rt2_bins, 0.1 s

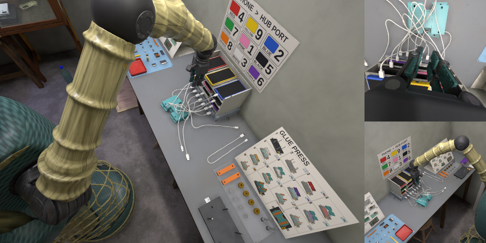R 796 -234 213, -3 2 -100, 54 84 0, 21. Base. Camera 191 -501 943, 44 21 -87, 59 -80 10

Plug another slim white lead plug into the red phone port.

0 118 113 131 128 128 123 207 128 128 128
